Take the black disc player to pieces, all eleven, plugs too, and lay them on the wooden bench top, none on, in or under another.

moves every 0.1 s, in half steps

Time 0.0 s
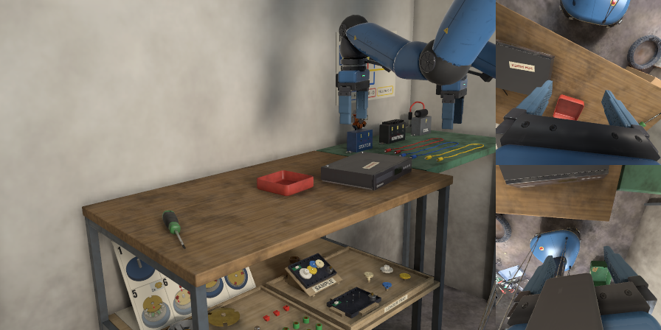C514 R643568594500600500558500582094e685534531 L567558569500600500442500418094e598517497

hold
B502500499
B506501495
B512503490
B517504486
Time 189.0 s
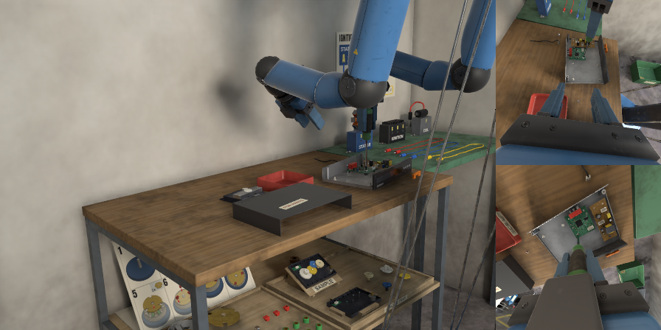C514 R589575627500600500583500556030e642530569 L544564595554571545564500423050e558529504

R502504499500416500500
R502502499500398500500
R501502502500396500500
R501502502498396501500
R501504502500394500500
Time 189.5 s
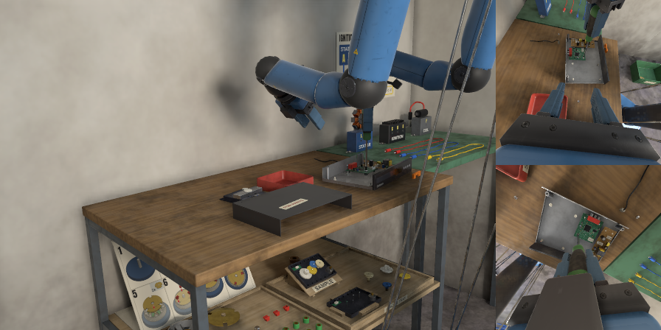C514 R589575627500600500502500600030e642530569 L544564595554571545564500423050e558529504

R500504500500394500500
R500504500500394500500
R500504500500396500500
R500504500500396500500
R500504500500394500500
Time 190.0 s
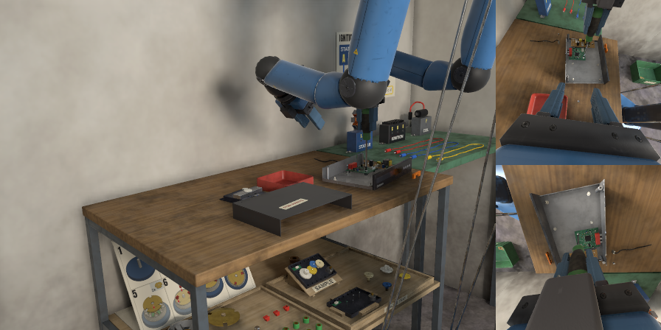C514 R589575627500600500417500557030e642530569 L544564595554571545564500423050e558529504

R500504500500394500500
R500504500500396500500
R500502500500396500500
R498502501500394500500
R498502501498402501500
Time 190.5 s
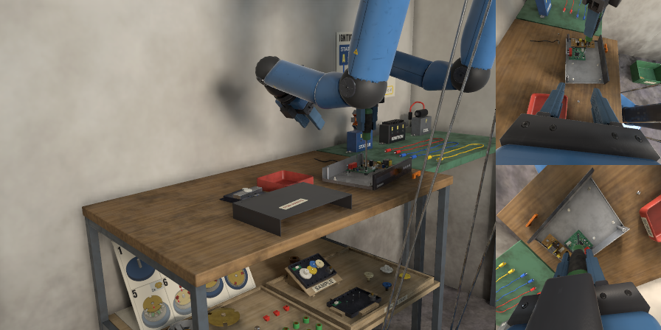C514 R589575627500600500408500462030e642530569 L544564595554571545564500423050e558529504

R500502500498440501500
R501502498500478500500
hold
hold
R500478500
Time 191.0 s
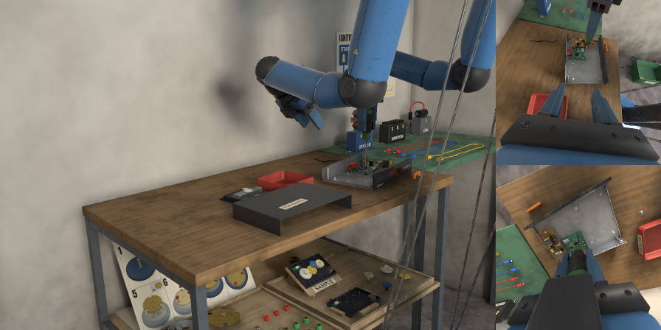C514 R589574627500600500416500446030e642530569 L544564595554571545564500423050e558529504

R500454500498504501500
R502452501500516500500
R506468500500532500500
R509482502500556500500
R511494503500576500500
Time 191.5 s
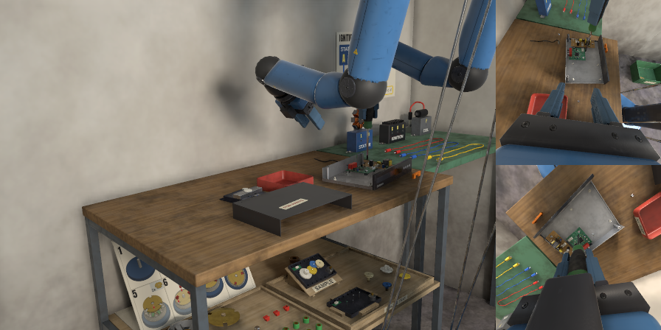C514 R590565628500600500403500476030e641529570 L544564595554571545564500423050e558529504

R514500505499588498500
R514500505499594498500
R514498505500598500500
R514498505500598500500
R513500503500596500500
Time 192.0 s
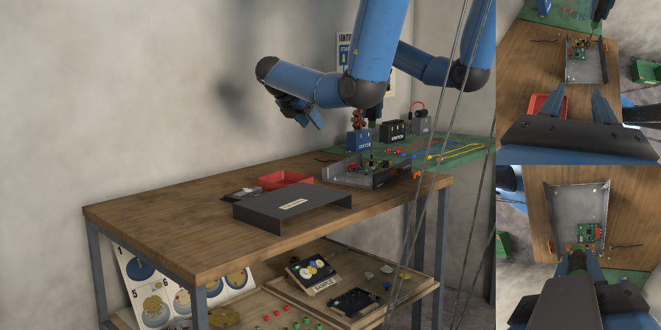C514 R594565629500600500421500562030e642529570 L544564596554571545564500423050e558529504

R513500503500596500500
R514498505502596499500
R514498505500596500500
R514500505500596500500
R514500505500596500500
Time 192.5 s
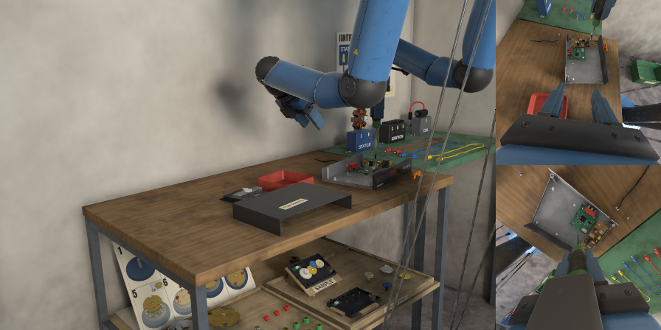C514 R598565630500600500501500600030e644530569 L544564596554571545564500423050e558529504

R516498504500598500500
R516498504500598500500
R514500505500596500500
R514500505500596500500
R513498503500596500500
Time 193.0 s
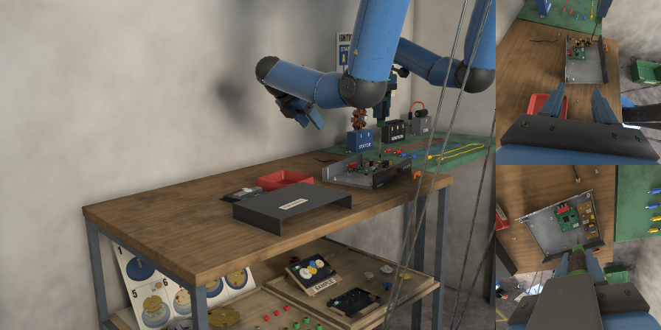C514 R602565632500600500581500559030e645530569 L544564595554571545564500423050e558529504

R513498503500598500500
R514498505500596500500
R516500504500596500500
R516500504500598500500
R514498505500598500500
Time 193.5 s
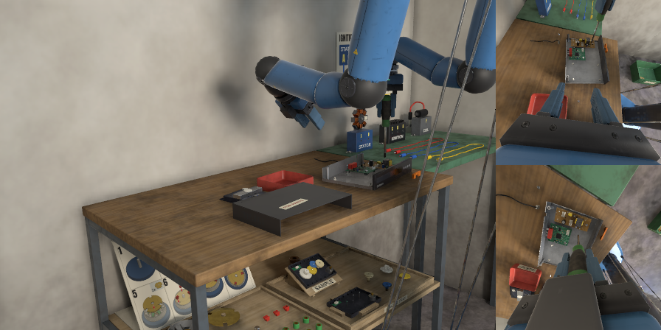C514 R605566633500600500598500479030e646530568 L544564596554571545564500423050e558529504

R514498505500596500500
R514500505500596500500
R514500505500596500500
R514498505500596500500
R515498502500598500500
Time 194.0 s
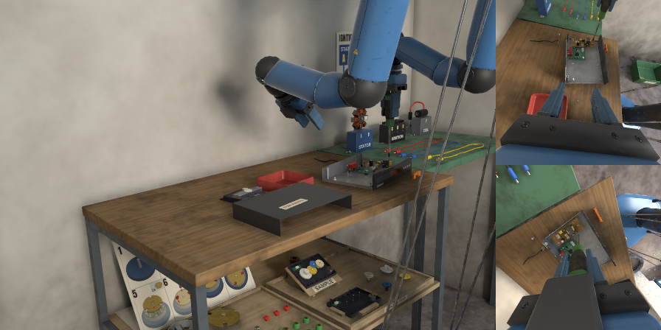C514 R610565634500600500534500406030e647530568 L544564596554571545564500423050e558529504

R515498502500598500500
R514498505500596500500
R514500505499596498500
R514500505499596498500
R514498505502592499500
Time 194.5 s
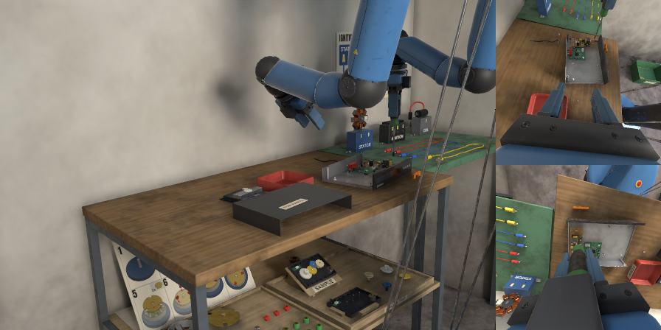C514 R613565636500600500446500416030e648530568 L544564596554571545564500423050e558529504

R511498501502574499500
R508500500500552500500
R504500501500528500500
R502500501500512500500
R500498500
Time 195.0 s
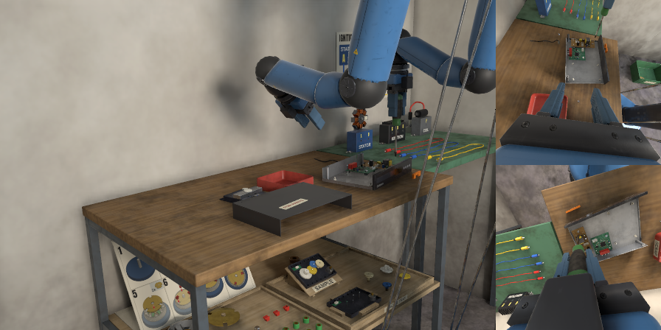C514 R615566636500600500420500439030e649530567 L544564595554571545564500423050e558529504

R500498500500502500500
hold
hold
hold
R500514500500502500500
R498530499500504500500
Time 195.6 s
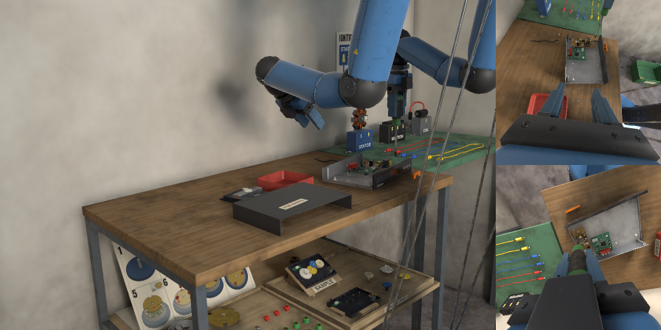C514 R615567636500600500420500440030e649531567 L544564595554571545564500423050e558529504

R499534498500504500500
R500530500
R500520500
R500512500
R500508500
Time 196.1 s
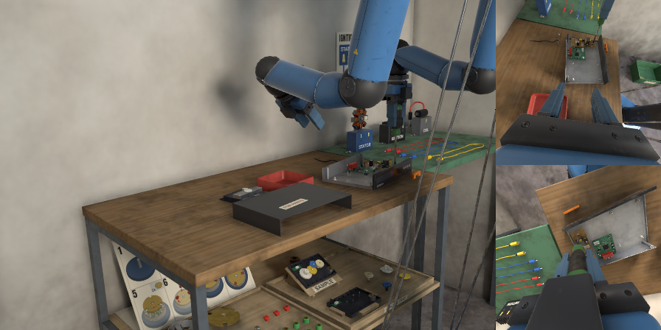C514 R615574636500600500419500442030e649531566 L544564596554571545564500423050e558529504

R500506500
R500506500
R501506498
R500504500
hold
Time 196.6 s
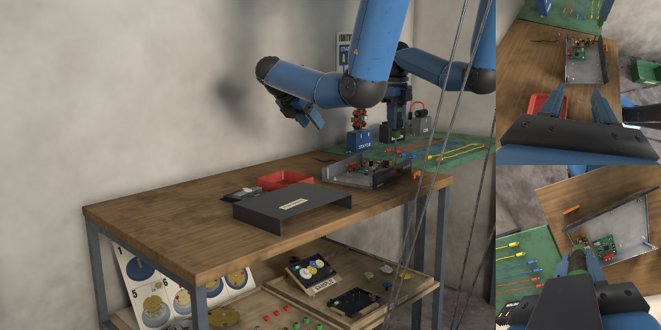C514 R615575636500600500419500442030e649531565 L544564595554571545564500423050e558529504

hold
R500504500500452500500
R500506500500406500500
R499506498500390500500
R499506498501388502500
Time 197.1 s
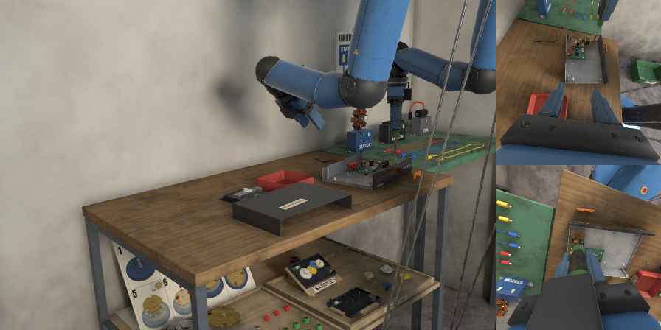C514 R615575636501600500471500404030e649531565 L544564595554571545564500423050e558529504

R500506500501386502500
R500506500498386501500
R500506500498388501500
R499506498500388500500
R501506498500388500500
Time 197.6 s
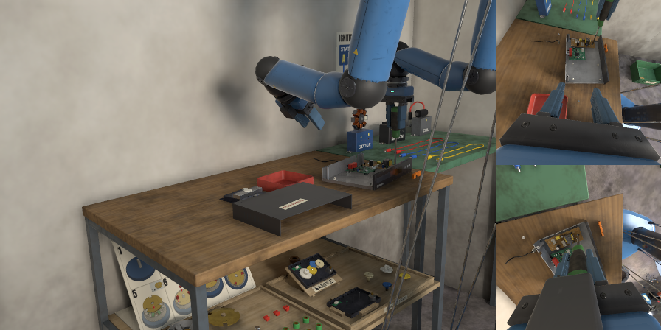C514 R615575636501600500570500429030e649531565 L544564595554571545564500423050e558529504

R502506499500386500500
R502506499498386501500
R502506499498388501500
R502506499500388500500
R502506499500386500500
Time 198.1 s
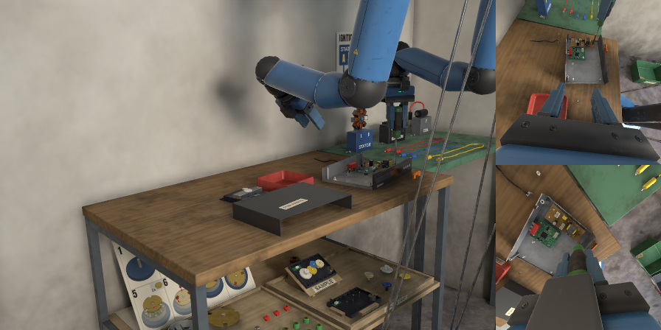C514 R615575635500600500596500527030e650531565 L544564595554571545564500423050e558529504

R500506500500388500500
R501508502500388500500
R501508502500386500500
R501508502500386500500
R501508502500388500500
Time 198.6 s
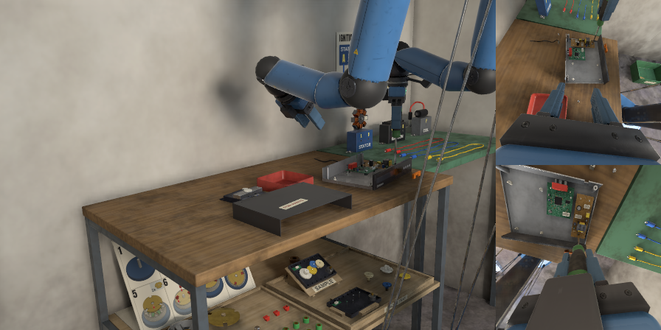C514 R615575636500600500524500597030e650531565 L544564595554571545564500423050e558529504

R501508502500388500500
R500508500500386500500
R500508500501388502500
R501508502501388502500
R501508502500388500500
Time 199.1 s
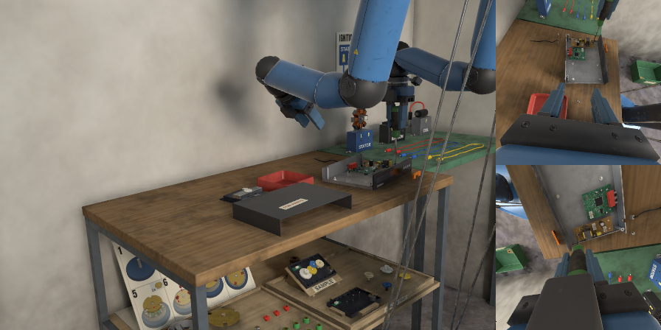C514 R615575636500600500427500568030e649531565 L544564595554571545564500423050e558529504

R500508500500388500500
R500508500500386500500
R500508500500386500500
R500508500500394500500
R500508500501434502500
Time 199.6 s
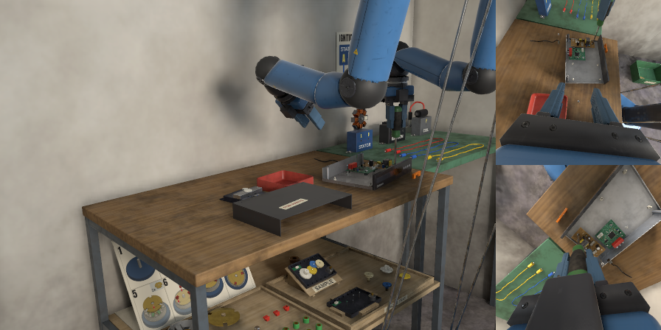C514 R615575636501600500403500475030e649531566 L544564595554571545564500423050e558529504

hold
R500508500500496500500
hold
R500506500
R500498500
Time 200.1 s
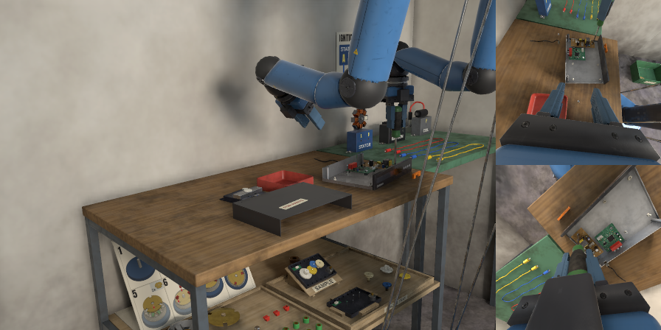C514 R615575636501600500404501471030e649531565 L544564595554571545564500423050e558529504

R502490499500508500500
R502488499500548500500
R500494500501590502500
R500498500500608500500
R502498499500612500500
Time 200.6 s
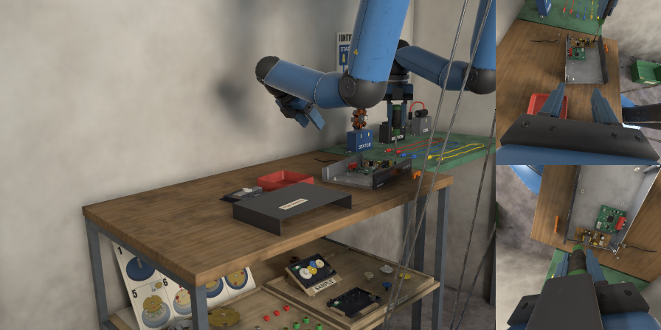C514 R615574636500600500404500527030e649531566 L544564595554571545564500423050e558529504

R502498499500614500500
R500500500500614500500
R499500498500612500500
R499498498500612500500
R501498498500612500500
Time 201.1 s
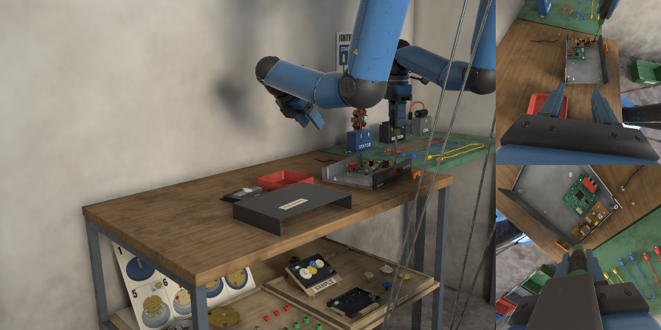C514 R615574636500600500489500599030e650531565 L544564596554571545564500423050e558529504

R499498498500614500500
R500500500500614500500
R500500500500612500500
R500500500500614500500
R499498498500614500500
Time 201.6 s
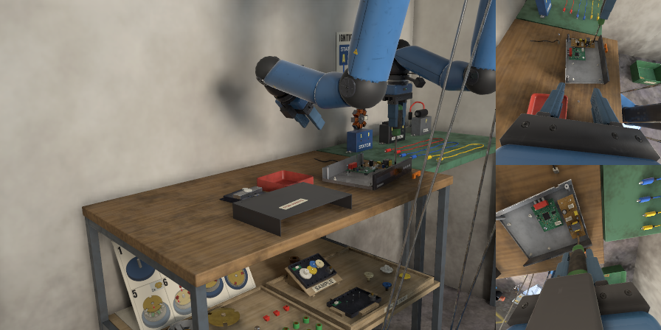C514 R615574636500600500583500556030e650531565 L544564596554571545564500423050e558529504

R499498498500612500500
R499500498500614500500
R500500500500614500500
R498498501500612500500
R498498501500612500500
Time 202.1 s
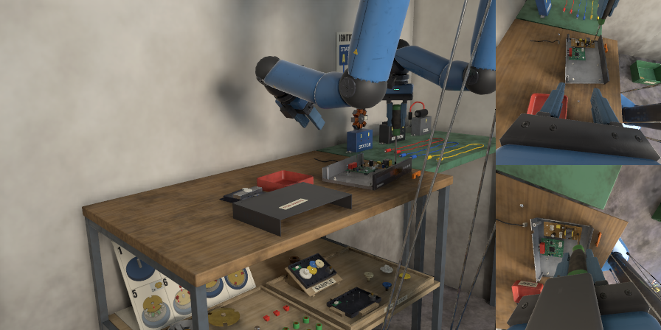C514 R615574635500600500589500454030e650531565 L544564595554571545564500423050e558529504

R500500500500614500500
R500500500500614500500
R500500500500606500500
R500506500502564499500
R500512500502514499500
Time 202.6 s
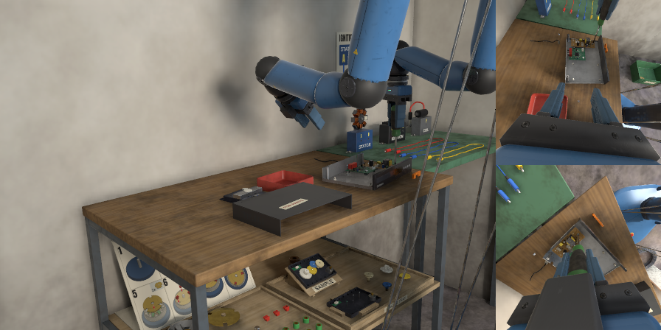C514 R615575636500600500527500404030e649531565 L544564596554571545564500423050e558529504

R499510498500456500500
R501504498500410500500
R502504499500390500500
R502502499498386501500
R502504499498384501500
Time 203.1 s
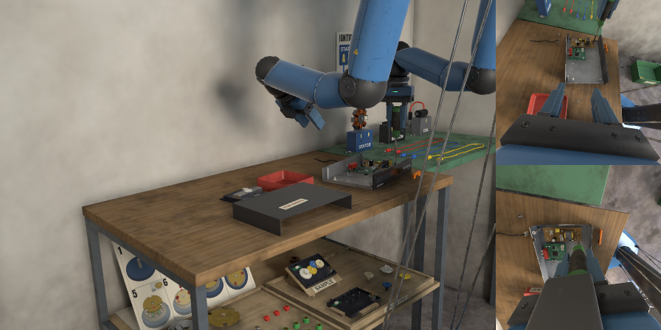C514 R615575635500600500591500459030e650531565 L544564595554571545564500423050e558529504

R502504499500384500500
R502504499500386500500
R500502500500386500500
R500504500499386498500
R500504500499386498500
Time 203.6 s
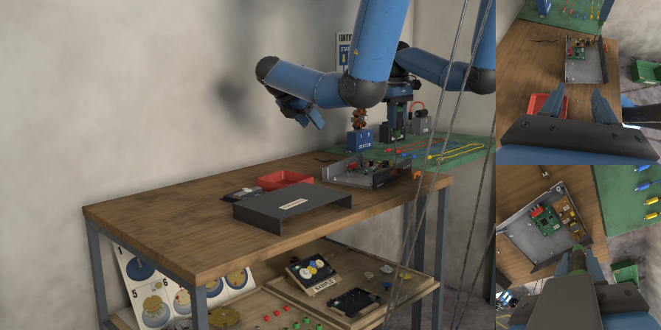C514 R615575635500600500579500561030e650531565 L544564595554571545564500423050e558529504

R502504499500386500500
R502502499500384500500
R502504501500386500500
R501504502500386500500
R501504502500386500500
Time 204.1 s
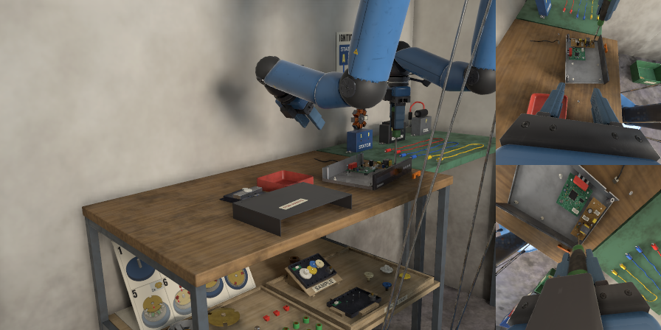C514 R615575636500600500484500599030e650531565 L544564595554571545564500423050e558529504

R500502500500384500500
R500504500500386500500
R500504500500386500500
R500504500500386500500
R500502500500386500500
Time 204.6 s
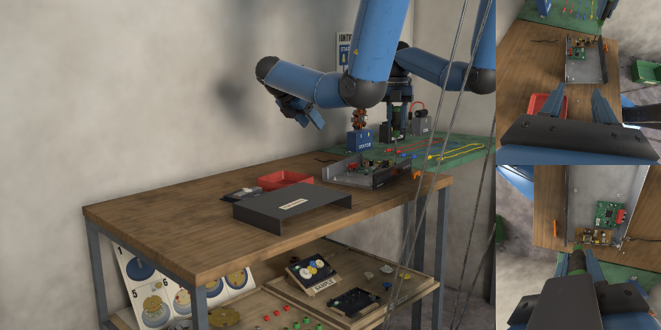C514 R615575636500600500409500542030e650531565 L544564595554571545564500423050e558529504

R500504500500386500500
R500504500500394500500
R500504500500434500500
R500504500500476500500
hold
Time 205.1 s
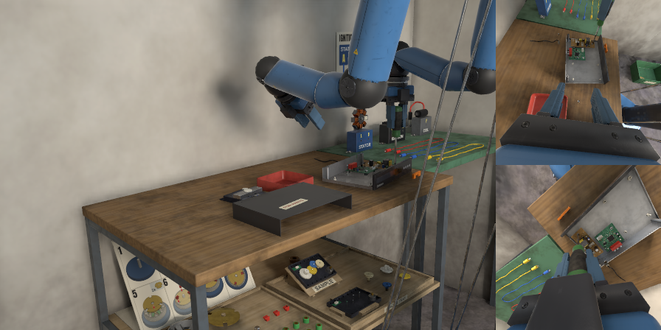C514 R615575636500600500404500471030e650531565 L544564595554571545564500423050e558529504

hold
R500496500
R500488500500508500500
R500488500500548500500
R500494500500590500500
R502498499500608500500
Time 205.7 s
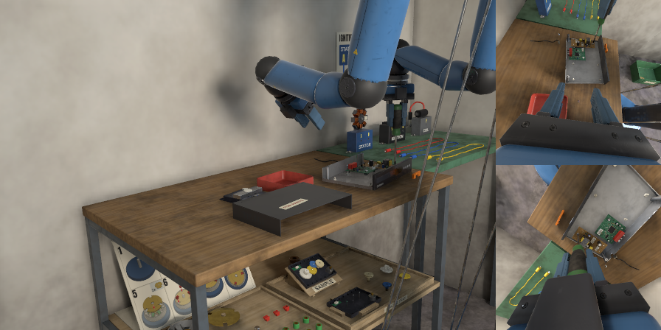C514 R615573636500600500400500506030e649531566 L544564596554571545564500423050e558529504

R502500499500612500500
R502500499500614500500
R502500499500614500500
R499498498500612500500
R499498498500612500500
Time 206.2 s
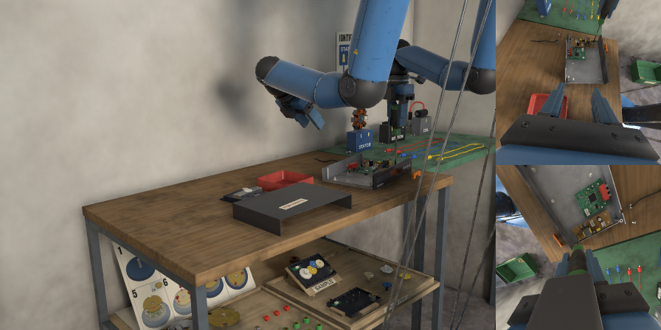C514 R615574636500600500458500591030e650531565 L544564596554571545564500423050e558529504

R499498498500614500500
R500500500500614500500
R500500500500614500500
R499498498500612500500
R499498498500612500500
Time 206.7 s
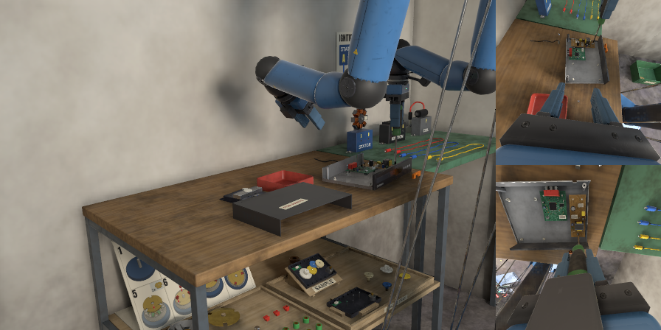C514 R615573635500600500560500580030e650531565 L544564596554571545564500423050e558529504

R499500498500614500500
R500500500500614500500
R500498500500612500500
R500498500500612500500
R500500500500614500500
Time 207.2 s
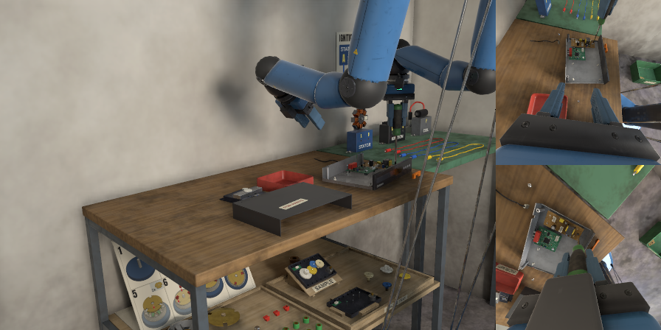C514 R615573635500600500599500485030e650531565 L544564595554571545564500423050e558529504

R498500501500614500500
R498498501500612500500
R500498500500614500500
R500500500500606500500
R500506500500566500500
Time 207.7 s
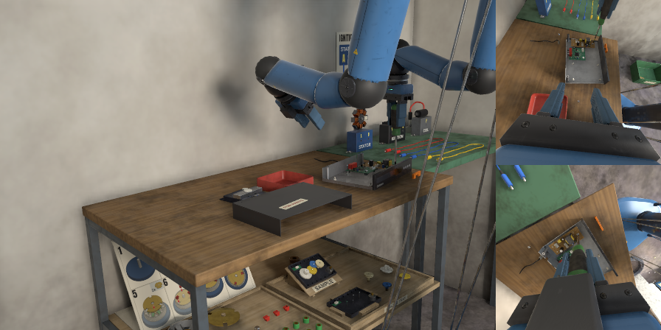C514 R615574636500600500535500406030e649531565 L544564596554571545564500423050e558529504

R500512500502514499500
R501510498502456499500
R501504498500410500500
R501504498500390500500
R502504499498386501500
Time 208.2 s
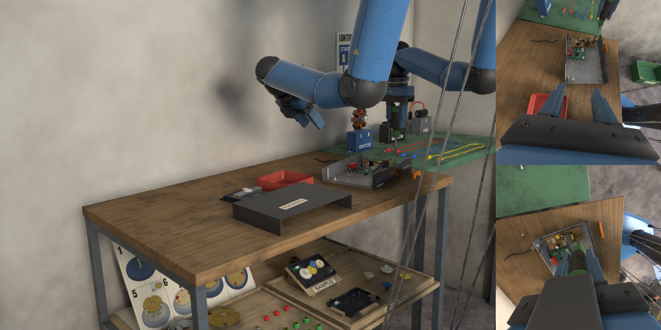C514 R615575635500600501565501424030e650531565 L544564595554571545564500423050e558529504

R502504499498384501500
R500504500499384498500
R499504498500384500500
R502504499500384500500
R502504499500386500500
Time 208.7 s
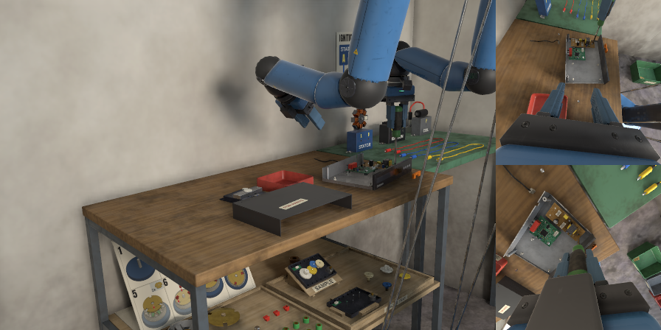C514 R615575635500600500594500533030e650531565 L544564595554571545564500423050e558529504

R502504499500386500500
R502504499500384500500
R501504502500384500500
R501504502499386498500
R500504500500386500500
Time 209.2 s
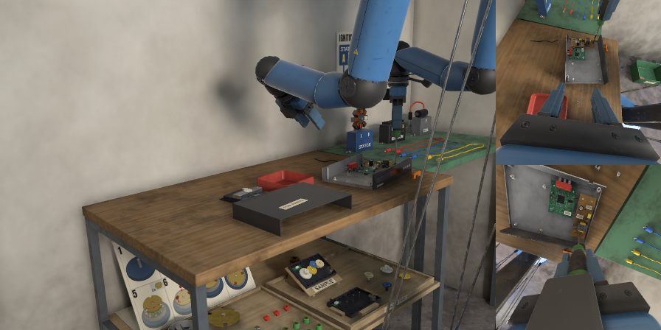C514 R615575636500600500516500599030e650531565 L544564595554571545564500423050e558529504

R500504500500384500500
R500504500500384500500
R500504500500386500500
R500504500500386500500
R500504500500384500500
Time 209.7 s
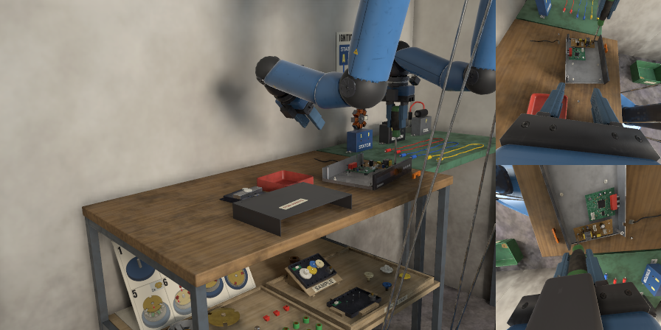C514 R615575636500600500421500561030e650531565 L544564595554571545564500423050e558529504

R500504500500384500500
R500504500500386500500
R500504500500392500500
R500504500500432500500
R500504500500476500500
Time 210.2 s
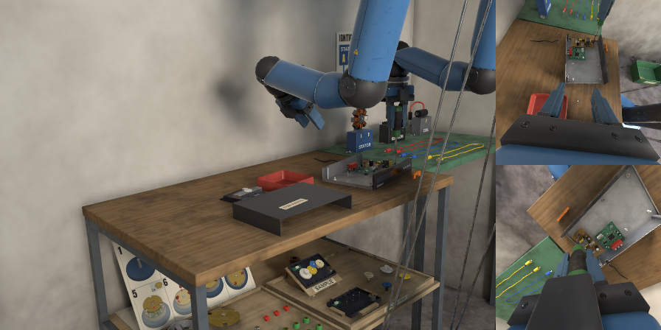C514 R615575636500600500404500473030e650531565 L544564595554571545564500423050e558529504

hold
hold
R500496500
R500488500500506500500
R500490500500546500500
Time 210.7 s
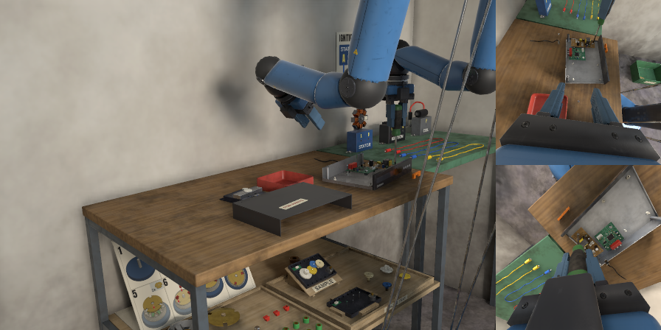C514 R615574636500600500404500473030e649531565 L544564596554571545564500423050e558529504

R502496499500590500500
R502498499500610500500
R502498499500614500500
R500498500500614500500
R500498500500612500500
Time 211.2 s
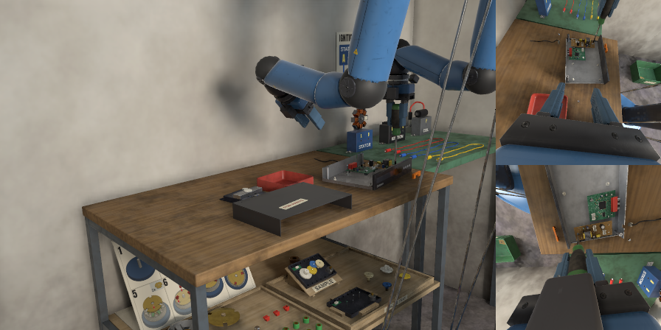C514 R615573636500600500424500565030e649531566 L544564595554571545564500423050e558529504

R499500498500612500500
R501500498500614500500
R501498498500614500500
R499498498500612500500
R499500498500612500500
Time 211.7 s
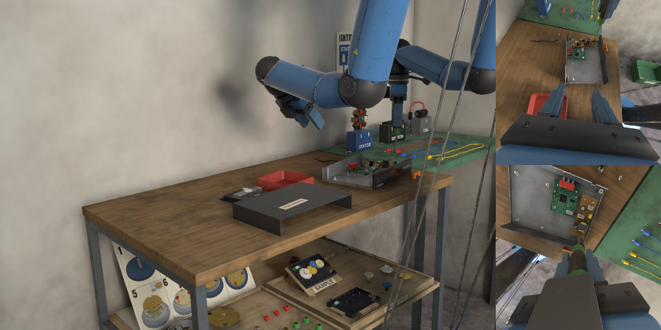C514 R615573635500600500532500595030e650531565 L544564595554571545564500423050e558529504

R500500500500614500500
R500498500500614500500
R500498500500612500500
R499500498500614500500
R499500498500614500500
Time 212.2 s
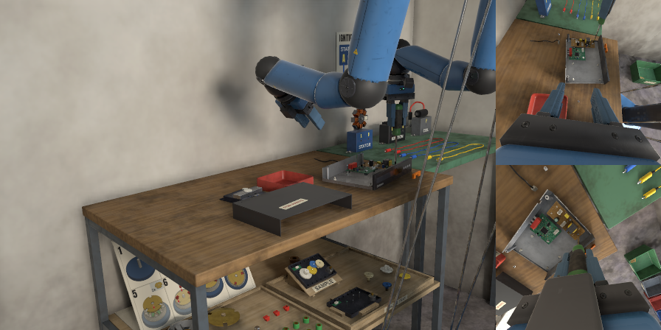C514 R615573635500600500599500516030e650531565 L544564596554571545564500423050e558529504

R500498500500612500500
R498498501500612500500
R498500501500614500500
R500500500500614500500
R500498500500612500500
